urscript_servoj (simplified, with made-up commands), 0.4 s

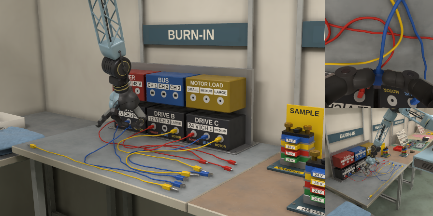R joints 9 64 15 100 -8 -1 -113, 794 81 924, 32 20 -93, -45 89 4, 8, tips 0 -18 157, 30 128 154, 0 14 159, -30 126 156. Torso joints 772. Camera -127 -1266 1330, 62 76 -20, 77 -63 -3
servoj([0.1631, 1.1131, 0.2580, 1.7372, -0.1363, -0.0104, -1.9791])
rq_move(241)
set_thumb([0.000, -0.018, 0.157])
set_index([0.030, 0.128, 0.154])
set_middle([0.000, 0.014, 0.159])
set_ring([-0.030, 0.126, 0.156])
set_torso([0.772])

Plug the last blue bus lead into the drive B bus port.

servoj([0.0855, 1.1683, 0.1339, 1.5865, -0.0136, 0.0173, -1.8264])
rq_move(255)
set_thumb([0.000, -0.001, 0.146])
set_middle([0.000, -0.013, 0.140])
